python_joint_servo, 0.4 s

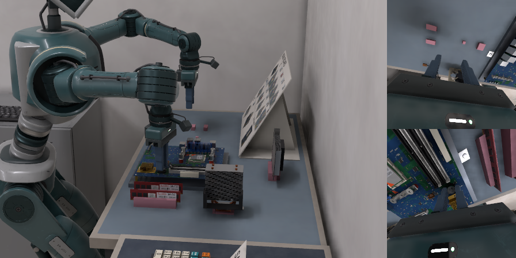R joints 104 49 -118 135 -96 71 -63, 306 -173 55, 0 0 -100, -53 -85 0, 19. L joints 101 45 -102 105 96 -84 42, 455 191 123, 1 0 -100, -29 -96 -1, 49. Torso joints 345. Base. Camera 101 -1721 708, 18 93 -33, 98 -19 0
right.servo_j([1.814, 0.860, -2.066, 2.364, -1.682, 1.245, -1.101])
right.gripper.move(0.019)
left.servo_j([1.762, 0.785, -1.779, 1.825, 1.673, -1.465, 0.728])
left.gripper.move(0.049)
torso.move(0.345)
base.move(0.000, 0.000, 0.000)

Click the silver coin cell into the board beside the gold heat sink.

right.servo_j([1.807, 0.859, -2.069, 2.364, -1.691, 1.241, -1.098])
right.gripper.move(0.000)
